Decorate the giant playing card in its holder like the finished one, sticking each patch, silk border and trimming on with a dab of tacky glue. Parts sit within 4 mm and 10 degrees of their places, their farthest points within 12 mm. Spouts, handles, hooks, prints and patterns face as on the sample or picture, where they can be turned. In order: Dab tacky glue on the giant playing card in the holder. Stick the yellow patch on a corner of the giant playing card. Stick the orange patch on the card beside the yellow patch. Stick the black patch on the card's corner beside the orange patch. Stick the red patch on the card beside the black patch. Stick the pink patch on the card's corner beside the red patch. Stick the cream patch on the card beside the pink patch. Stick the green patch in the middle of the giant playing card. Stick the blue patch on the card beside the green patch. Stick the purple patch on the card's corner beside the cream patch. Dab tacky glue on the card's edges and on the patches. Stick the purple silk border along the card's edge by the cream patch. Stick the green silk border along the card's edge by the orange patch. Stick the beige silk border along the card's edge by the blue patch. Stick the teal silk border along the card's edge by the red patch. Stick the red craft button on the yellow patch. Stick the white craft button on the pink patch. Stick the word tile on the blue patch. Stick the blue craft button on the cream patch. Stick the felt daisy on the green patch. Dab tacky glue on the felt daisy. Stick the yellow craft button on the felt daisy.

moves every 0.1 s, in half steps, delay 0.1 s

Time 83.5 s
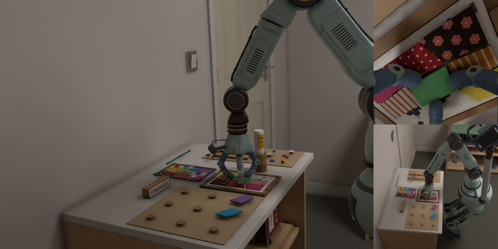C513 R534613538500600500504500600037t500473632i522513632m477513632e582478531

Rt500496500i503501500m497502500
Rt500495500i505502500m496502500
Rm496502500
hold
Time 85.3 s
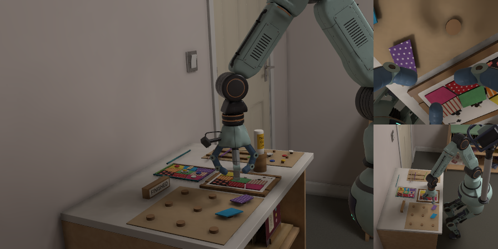C513 R527600506500600501503499600048t500468632i528516633m472516632e585475519

R474504388
R477508402
R484520435
R494530469
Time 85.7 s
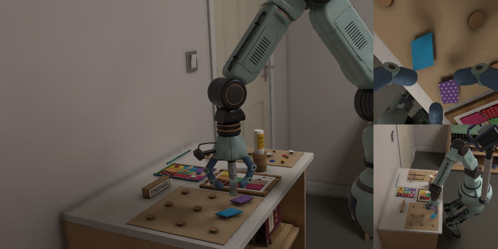C513 R522602484500600501501499600048t500468632i528516633m472516632e579479510

R497522490
R500510498
hold
hold
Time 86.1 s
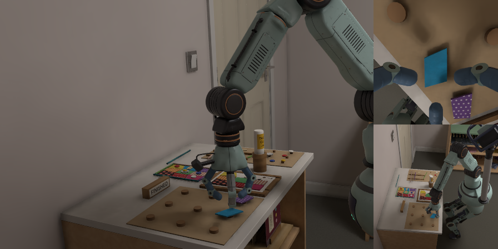C513 R522606482500600500501500600048t500468632i528516633m472516632e577481509

R500516500t500500501
R498534500t500503500i496498499m504498499
R498538500t500500501i499500500m500499500
R500530500t500503499i496498498m504497498
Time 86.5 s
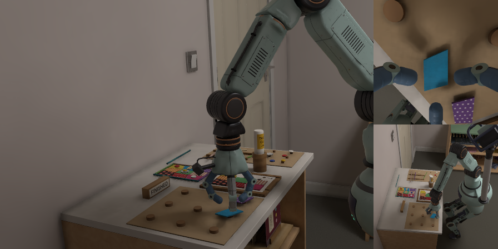C513 R522610482500600500501500600045t500469633i527515633m474516632e574483508

R500516500t500499500i500500499m500500501
Rt500500499i501500500
Rm498501501
R500500500
